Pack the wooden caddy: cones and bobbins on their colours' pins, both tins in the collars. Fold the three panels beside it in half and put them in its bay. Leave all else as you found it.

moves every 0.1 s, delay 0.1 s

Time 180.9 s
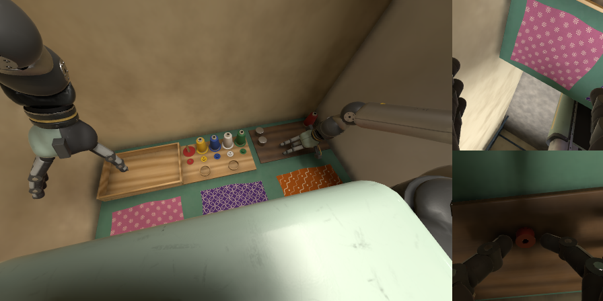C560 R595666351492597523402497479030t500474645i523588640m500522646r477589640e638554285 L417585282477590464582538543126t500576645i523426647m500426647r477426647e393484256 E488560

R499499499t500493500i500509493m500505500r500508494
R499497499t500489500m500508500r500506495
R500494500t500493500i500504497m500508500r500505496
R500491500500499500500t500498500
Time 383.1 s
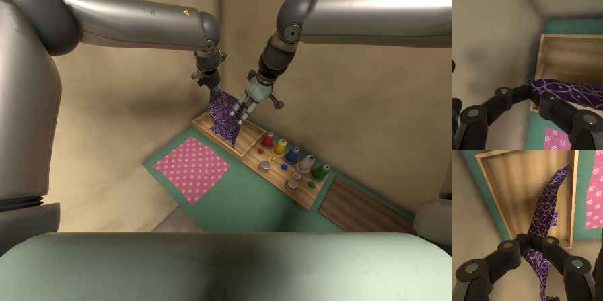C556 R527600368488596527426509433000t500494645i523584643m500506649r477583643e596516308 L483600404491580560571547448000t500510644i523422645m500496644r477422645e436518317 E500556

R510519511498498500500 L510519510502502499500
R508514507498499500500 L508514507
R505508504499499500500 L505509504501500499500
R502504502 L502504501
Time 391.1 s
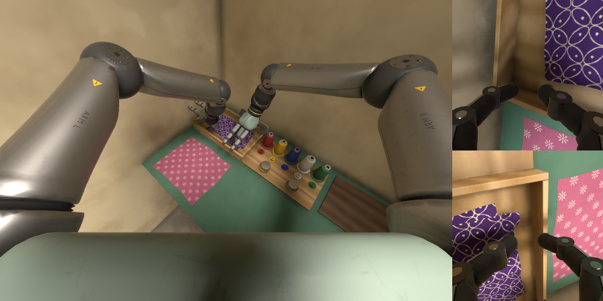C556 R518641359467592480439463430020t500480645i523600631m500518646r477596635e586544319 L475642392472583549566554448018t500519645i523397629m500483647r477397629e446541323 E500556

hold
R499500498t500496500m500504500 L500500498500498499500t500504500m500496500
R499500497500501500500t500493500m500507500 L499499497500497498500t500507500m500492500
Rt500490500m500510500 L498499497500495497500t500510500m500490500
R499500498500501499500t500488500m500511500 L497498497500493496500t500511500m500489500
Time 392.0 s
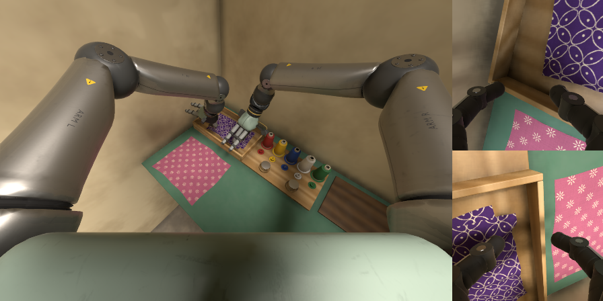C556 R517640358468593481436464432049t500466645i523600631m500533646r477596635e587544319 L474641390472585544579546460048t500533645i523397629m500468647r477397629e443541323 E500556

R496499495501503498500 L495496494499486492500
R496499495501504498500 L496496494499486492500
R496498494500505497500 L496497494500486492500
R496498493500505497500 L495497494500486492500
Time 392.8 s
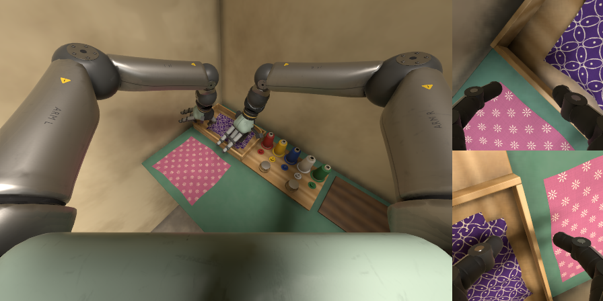C556 R514638354474596486425471441051t500465645i523600631m500534646r477596635e587543319 L470638385479593532597523498051t500535645i523397629m500466647r477397629e433541322 E500556

R494499492501506496500 L495499494499486492500
R494499492501506496500 L494500494499486492500
R494500492500506496500 L494500494499486491500
R494500493500506497500 L495501494499486492500
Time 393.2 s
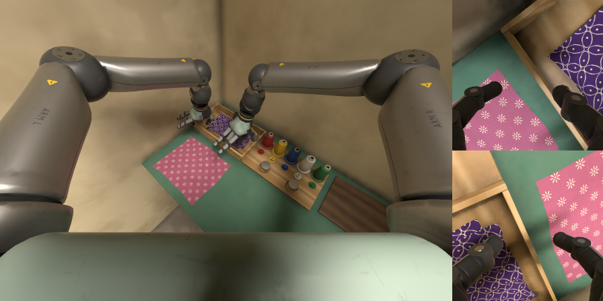C556 R512638351479597489418476448051t500465645i523600631m500534646r477596635e585542319 L468637383484595527598511519051t500535645i523397629m500466647r477397629e427542321 E500556

R495500492500506497500 L495501495499485494500
R495501493501506496500 L496502495499484496500
R495502493501506496500 L496503495498484497500
R494502492500506496500 L495503495498484497500e504498501
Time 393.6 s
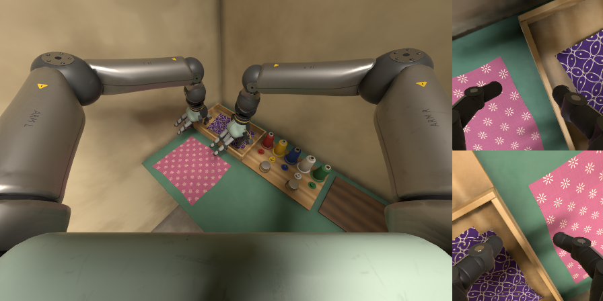C556 R509637348483598492412481456051t500465645i523600631m500534646r477596635e582542320 L466638381488597523591502541051t500535645i523397629m500466647r477397629e423544321 E500556

R494503492500506497500 L496503496498484497500e504492500
R494504492501506498500 L496503496498485497500e504492500
R494505492501507498500 L495504495498485497500e502496500
R493505492501507498500 L494504496498484497500e500500500
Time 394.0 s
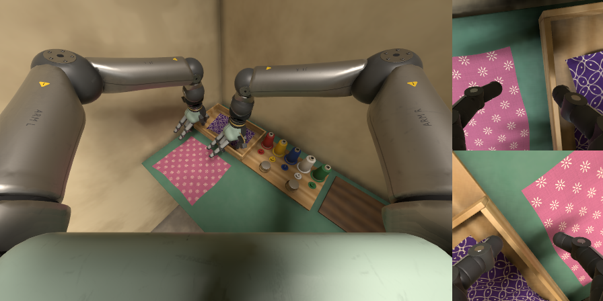C556 R507639345487599494408486464051t500465645i523600631m500534646r477596635e579543321 L464639379487598516579500561051t500535645i523397629m500466647r477397629e424542321 E500556

R493506492501507497500 L494506496498484497500e499503500
R493507491500507497500 L494506496498484497500e499503500
R494508492500506498500 L494506496498484497500e500500500
R494509492501506498500 L494506496498484497500e499503500
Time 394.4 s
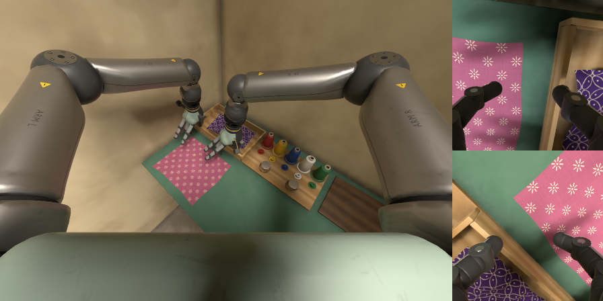C556 R504641342491599496404490474051t500465645i523600631m500534646r477596635e576545322 L462641378489599511562499579051t500535645i523397629m500466647r477397629e424543321 E500556

R494509493501506498500 L494506496498484497500e499504500
R495508494501506499500 L494507495498484497500e495507499
R496507494501505499500e494500501 L494506496498484497500
R496506494500504498500e492499502 L495506496498485497500
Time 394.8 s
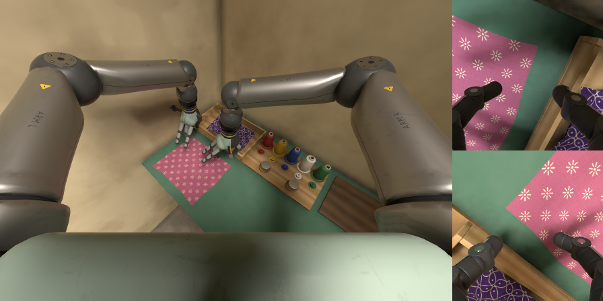C556 R502644340493600498402493483051t500465645i523600631m500534646r477596635e573547323 L459643376491599505540499592051t500535645i523397629m500466647r477397629e422544321 E500556

R496506495500504498500e492502502 L495506496498485497500
R497507495500504499500 L494508495498484497500
R497504497501503499500 L494506496498484497500e495501499
R498504496501503499500 L495506496498486497500
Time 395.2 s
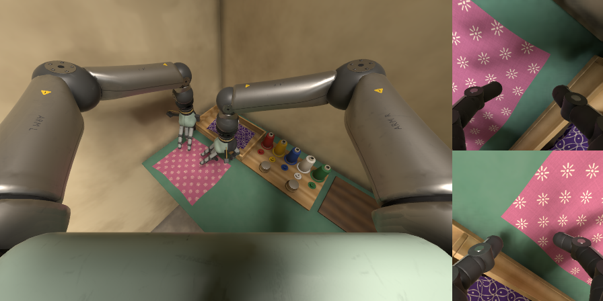C556 R500647338495600499401495490051t500465645i523600631m500534646r477596635e569548323 L457647375495600500517500599051t500535645i523397629m500466647r477397629e419548320 E500556

R498504496 L496504497499489497500
R499503497500502500500 L496505497499490498500
R499502498 L497503498499493499500
R500502499500501500500 L499502498499496499500
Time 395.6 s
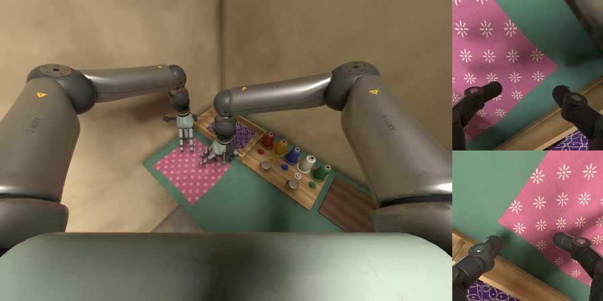C556 R499648337496600499400496493051t500465645i523600631m500534646r477596635e568549323 L455649373499600498498502600051t500535645i523397629m500466647r477397629e417549319 E500556

R500501499 L500501498500498499500
hold
hold
hold
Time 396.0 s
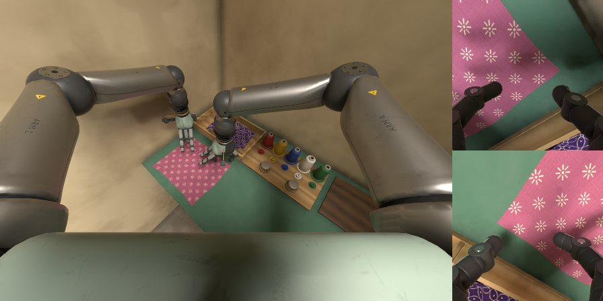C556 R499649337496600499400496494051t500465645i523600631m500534646r477596635e568549323 L454649373501600497494503600051t500535645i523397629m500466647r477397629e416550319 E500556

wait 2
R500504499500500499500 L500503499
R500507499 L501506498
R500511499 L501511498
R500515499 L501514498501500501500
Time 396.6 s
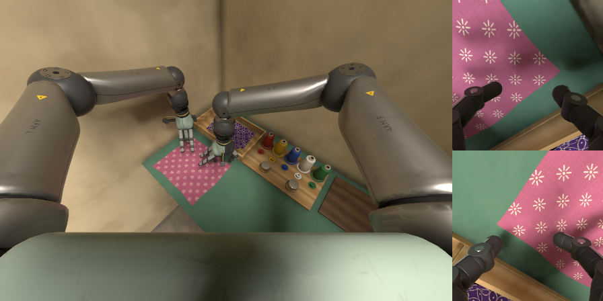C556 R499650337497600499400497494051t500465645i523600631m500534646r477596635e567550323 L454650373501600497494503600051t500535645i523397629m500466647r477397629e416550319 E500556

R499517499501500499500 L501516497
R499516499 L501515497501500500500
R499512498 L501512498501500500500
R500508498500500499500 L500507499
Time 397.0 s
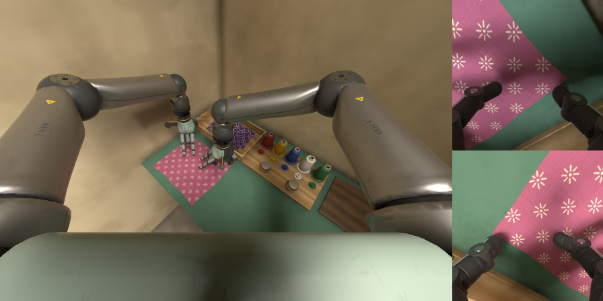C556 R498657337498600500400498494051t500465645i523600631m500534646r477596635e564554323 L455657372500600498494502600051t500535645i523397629m500466647r477397629e416554319 E500556

hold
R500502499
L501501499
hold
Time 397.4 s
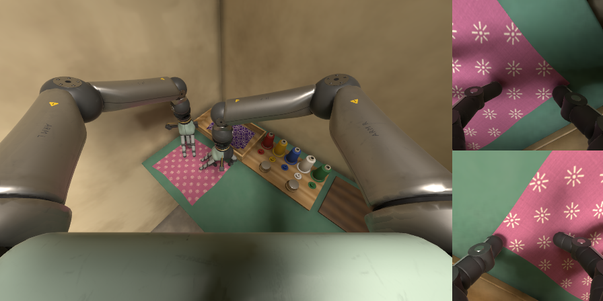C556 R498659336499600500400499494051t500465645i523600631m500534646r477596635e563556323 L455658372500600498494502600051t500535645i523397629m500466647r477397629e417555319 E500556

hold
L500500499
hold
R500502499 L500502499
R500503499 L500503499
R501503499 L501504499
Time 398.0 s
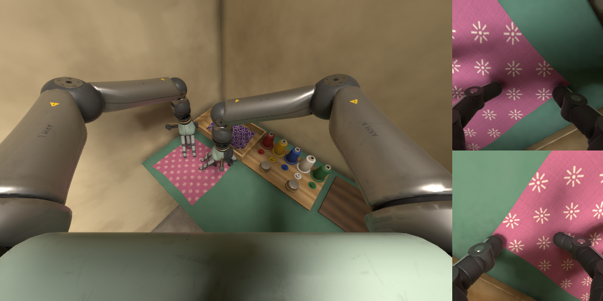C556 R498659336499600500400499494051t500465645i523600631m500534646r477596635e563556323 L455659372500600499494501600052t500535645i523397629m500466647r477397629e417555319 E500556

R501503500
R501504500 L500504498t500501500
R500504500t500501500i500502498m500499500r500507494 Lt500499500m500501500
R499503500t500505499i500501499m500493499r500506495 L500504498t500492499i500502502m500511499r500502502
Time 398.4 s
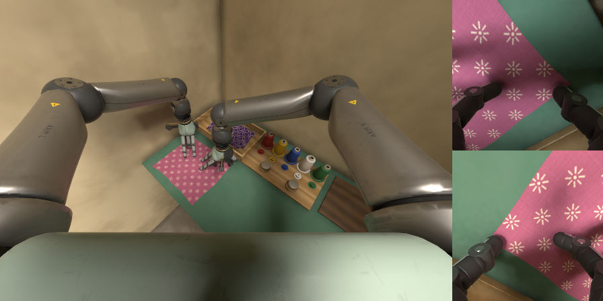C556 R498660337499600500400499494051t500465645i523600631m500534646r477596635e563556324 L455659373500600499494501600052t500536645i523397629m500466646r477397629e417556320 E500556

R498503500t500512498i500499501m500483497r500503498 L501504497t500483496i500505504m500523494r500506505
Rt500521495i500497503m500470491r500498501 L501504496t500474492i500506505m500536487
R496502499t500530491i500495504m500464485r500494504 L500503495t500472491i500506505m500534485r500506505
Rt500498501i500504496m500511503r500504496 L500502496t500507503i500496496m500484506r500496496
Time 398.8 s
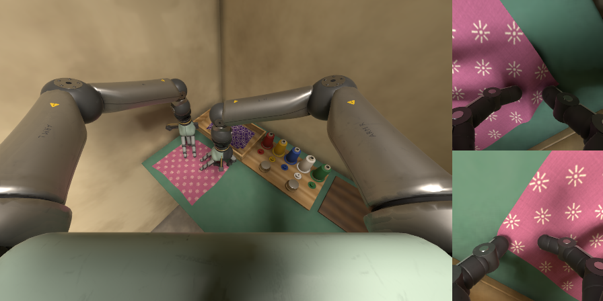C556 R498660337500600500400500494018t500476643i523598634m500512641r477597634e562556323 L455660372500600499494501600009t500519641i523402633m500493638r477402633e416556319 E500556

R497501499t500490504m500521508 L500500497t500514506m500475511r500494495
R498501499 L501500497t500518506m500474509
R500502499t500494503m500507503 L500502498t500513505m500491503
R500503499t500493503m500502501 L500504497t500512504m500493502
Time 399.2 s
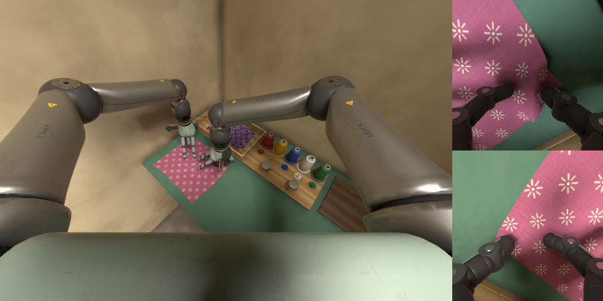C556 R496660337499600500400499494029t500477643i523602630m500524646r477602630e561557324 L455659371500600499494501600028t500523644i523398629m500477646r477397629e416556319 E500556

R500503499t500499501m500498500 L500504497t500501501m500502500r500501501
R499504499t500504500i500497503m500491498r500498502 Lt500495499i500502502m500510498r500504504
R499504499t500511497i500495504m500482494r500496504 L500504498t500487496i500503503m500520493r500506505
R498504499t500517494i500494505m500474489r500494505 L501504496t500480493i500506505m500529488r500506505
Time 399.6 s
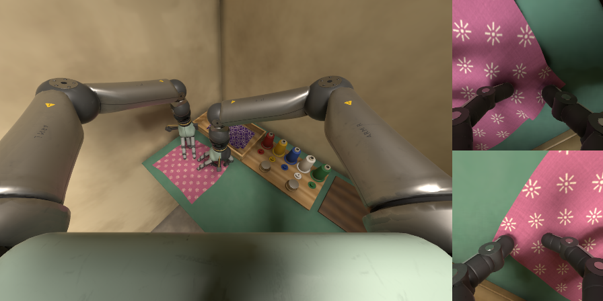C556 R495660337500600500400500494024t500477644i523601630m500519645r477601630e560557324 L455659370500600499494501600024t500523644i523398630m500481645r477399631e415555319 E500556

R497503499t500522492i500494505m500474488r500494505 L501503495t500477491i500506505m500527487r500506505
R500501499500500500500t500496502i500505496m500512505r500504497 L500500499500500500500t500506503i500497497m500486506r500495496
Rt500490504i500506495 Lt500510504i500495496m500480508
Rt500488504m500517507 Lt500512504m500477508
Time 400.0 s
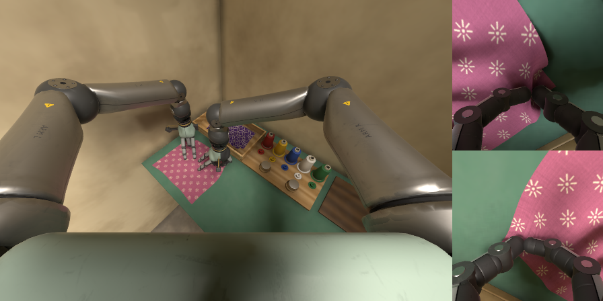C556 R495660336500600500400500494003t500487642i523599632m500507642r477600632e560557323 L455659369500600499494501600005t500515642i523401632m500492642r477401633e414555318 E500556

Rt500490504 Lt500511504m500491503
Rt500491503
Rt500492503 Lt500507502
Rt500492502
Rt500492502 Lm500499500
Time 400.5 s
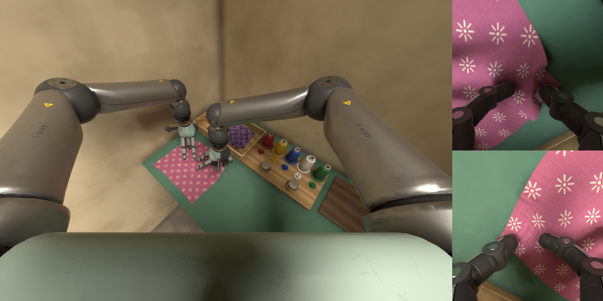C556 R495660337500600500400500494022t500480645i523603629m500520647r477602630e560557324 L455659370500600499494501600024t500522645i523398629m500479647r477398630e414555319 E500556

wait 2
Rt500498501
R501503500t500506498i500498502m500490497r500499500
R500504500t500515495i500494505m500477491r500497502 Lm500500501
R499503499t500523490i500494505m500467483r500495504 Lm500501500
R497503499t500520492i500494505m500477488r500493505 Lt500506501
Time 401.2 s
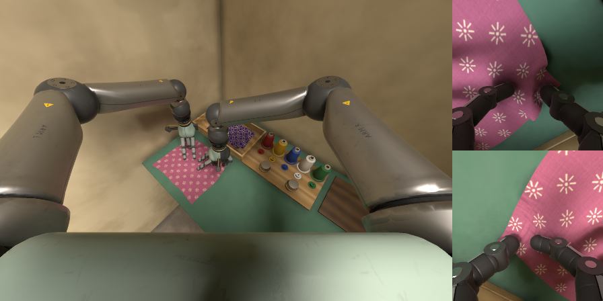C556 R495660337500600500400500494001t500486643i523599632m500505641r477597634e559557324 L455659370500600499494501600025t500522645i523398629m500479647r477398630e414555319 E500556

Rt500494503i500504496m500513507r500507494
R498501499t500494504i500506495r500511490
R499503500t500494504
Rt500494503m500505502
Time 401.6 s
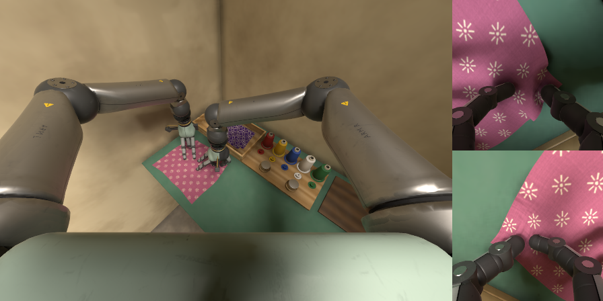C556 R494660337500600500400500494006t500487643i523601630m500511645r477598634e559557324 L455659370500600499494501600026t500523645i523398629m500480647r477398630e414555319 E500556

R501504500t500494503m500503501r500502498 Lt500504501
Rm500503501r500502498 Lm500501499
R501504500t500493503m500504501
Rt500493503r500505496 Lt500503501
Rt500493503m500503501
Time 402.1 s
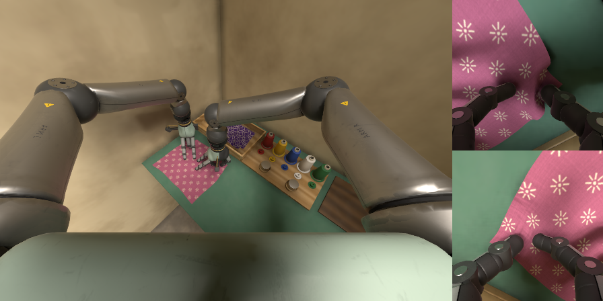C556 R494660337500600500400500494009t500487644i523603629m500513646r477597634e559557324 L455659370500600499494501600025t500523645i523398629m500481646r477398630e414555319 E500556

Rt500492503r500504496 Lm500499501
Rm500502501r500503497 Lt500501501m500500501
Rt500492503r500503497 L500503499t500499500
L500502498t500494498i500502502m500509497r500501501
Rt500491503 L500502497t500488496i500506505m500517494r500504503
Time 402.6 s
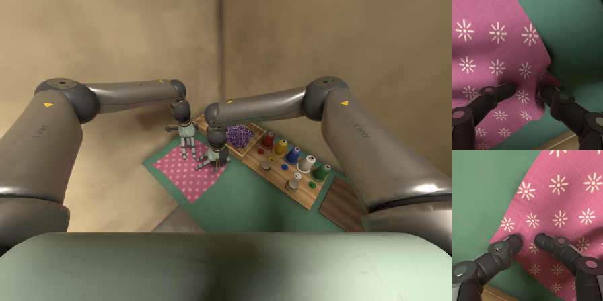C556 R493660337500600500400500494011t500486644i523603629m500515647r477600632e558557324 L455659370500600499494501600024t500522645i523398629m500480647r477398630e414555319 E500556

L501502497t500484494i500506505m500522491r500507506
Rm500501501r500504496 L501500497t500486495i500506505r500506505
Rt500491503 Lt500505503i500495496m500491505r500496496
L500498499t500503502i500495496m500496503r500495496
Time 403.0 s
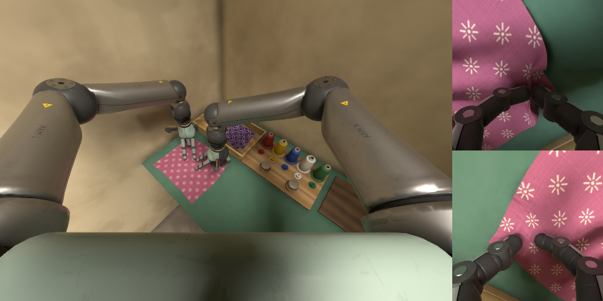C556 R493660336500600500400500494011t500485645i523603629m500514647r477600631e559557323 L455659369500600499494501600000t500512642i523404634m500495641r477404635e414555318 E500556

Rt500491503 Lt500496499i500501500m500506499r500499499
Lt500489496i500505504m500517492r500506505
Rt500490503 Lt500503502i500497497m500495503r500498498
L501500500t500502501i500495496m500496502
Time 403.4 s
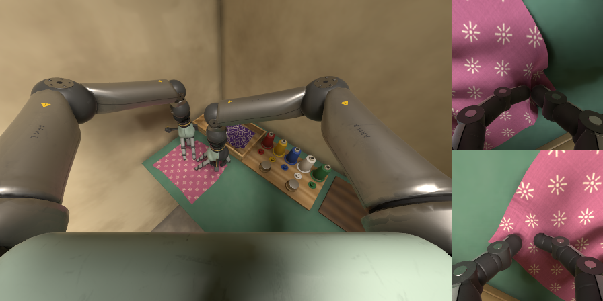C556 R493660336500600500400500494011t500485645i523603629m500514647r477600631e559557323 L455659368500600499494501600000t500513643i523403634m500496643r477403634e413555318 E500556

Lt500496499i500499499m500505499r500499499
Lt500489496i500506505m500516493r500506505
Lt500502501i500499499m500497502r500498499
Rt500490503m500502500 Lt500500501m500499501
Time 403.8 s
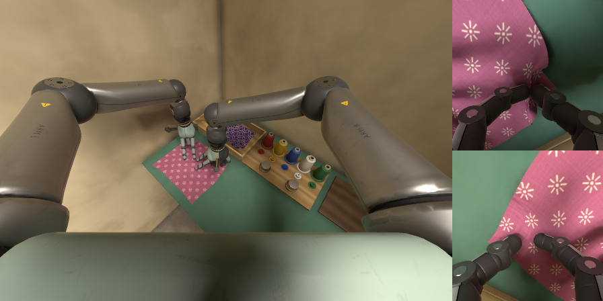C556 R493660336499600500400499494011t500485645i523603629m500514647r477600631e559557323 L455658369500600499494501600000t500512643i523402633m500495644r477402633e414555318 E500556

Lt500495498i500500499m500508497r500500499
L501501499t500488495i500506505m500517491r500506504
Rm500501500 Lt500487494m500518490r500506505
Rt500490503m500499500 Li500506505r500506505
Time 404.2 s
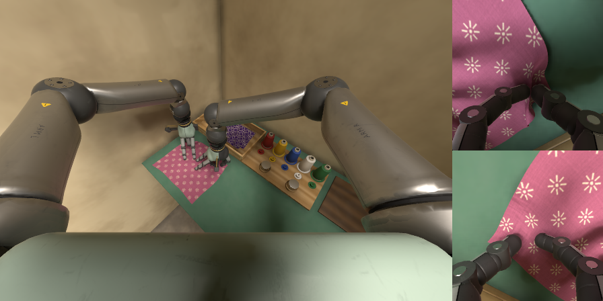C556 R493660336500600500400499494013t500485645i523603629m500515647r477600631e559557323 L455659369500600499494501600000t500512644i523403633m500495645r477403634e414555318 E500556

Li500507505r500507504
Li500507505r500507504
L502501500i500507504r500507504
Li500506504r500506504
